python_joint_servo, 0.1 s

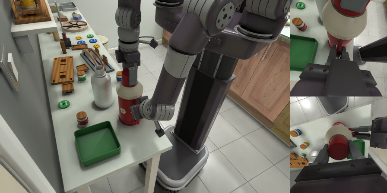R joints -19 31 29 111 1 9 37, 357 -87 1035, -1 0 -100, 33 94 0, 60. L joints -8 57 54 55 68 50 -162, 380 -14 925, -21 -69 -69, -96 29 0, 18. Torso joints 913. Base. Camera 718 369 1454, -52 -53 -67, -74 67 4
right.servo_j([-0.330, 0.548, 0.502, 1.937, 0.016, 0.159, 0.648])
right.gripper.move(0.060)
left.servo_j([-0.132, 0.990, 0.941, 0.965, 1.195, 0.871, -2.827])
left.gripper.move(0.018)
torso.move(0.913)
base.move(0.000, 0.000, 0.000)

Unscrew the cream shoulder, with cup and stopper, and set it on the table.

right.servo_j([-0.332, 0.544, 0.509, 1.933, -0.001, 0.163, 0.275])
right.gripper.move(0.050)
left.servo_j([-0.132, 0.989, 0.943, 0.964, 1.198, 0.870, -2.829])
left.gripper.move(0.000)
